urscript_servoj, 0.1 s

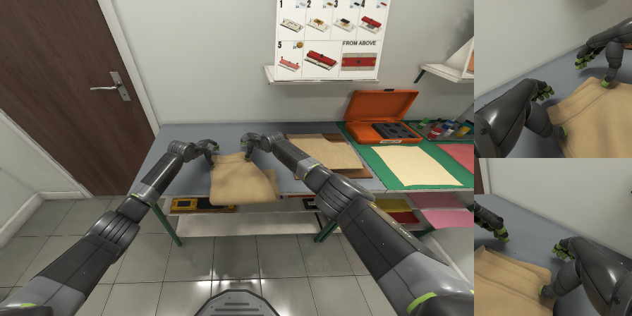R joints 67 8 -63 38 59 -30 22, 728 -37 28, 15 36 -92, 97 13 21, 79, tips 15 -1 124, 21 93 125, 4 93 125, -13 93 122, -28 95 107. L joints 49 16 -36 65 38 -45 22, 679 103 28, 16 -35 -92, -97 10 -21, 78, tips 15 0 124, 21 -93 126, 3 -94 125, -13 -94 122, -27 -94 108. Torso joints 272. Base. Head 0 41. Camera 105 0 585, 71 0 -70, 0 -100 0
servoj([1.1653, 0.1391, -1.1018, 0.6637, 1.0273, -0.5181, 0.3810]) # right
rq_move(45) # right
set_thumb([0.015, -0.001, 0.124]) # right
set_index([0.021, 0.093, 0.125]) # right
set_middle([0.004, 0.093, 0.125]) # right
set_ring([-0.013, 0.093, 0.122]) # right
set_little([-0.028, 0.095, 0.107]) # right
servoj([0.8522, 0.2871, -0.6356, 1.1352, 0.6600, -0.7869, 0.3809]) # left
rq_move(47) # left
set_thumb([0.015, 0.000, 0.124]) # left
set_index([0.021, -0.093, 0.126]) # left
set_middle([0.003, -0.094, 0.125]) # left
set_ring([-0.013, -0.094, 0.122]) # left
set_little([-0.027, -0.094, 0.108]) # left
set_torso([0.272])
set_base([0.000, 0.000, 0.0000])
set_head([-0.0013, 0.7207])

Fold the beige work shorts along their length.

servoj([1.1722, 0.1174, -1.0941, 0.6149, 1.0575, -0.5013, 0.3309]) # right
rq_move(84) # right
set_thumb([0.012, 0.005, 0.124]) # right
set_ring([-0.013, 0.094, 0.122]) # right
set_little([-0.027, 0.095, 0.107]) # right
servoj([0.8521, 0.2864, -0.6356, 1.1339, 0.6594, -0.7850, 0.3810]) # left
rq_move(45) # left
set_index([0.021, -0.094, 0.126]) # left
set_middle([0.004, -0.094, 0.125]) # left
set_little([-0.028, -0.095, 0.107]) # left
set_head([0.0005, 0.7213])
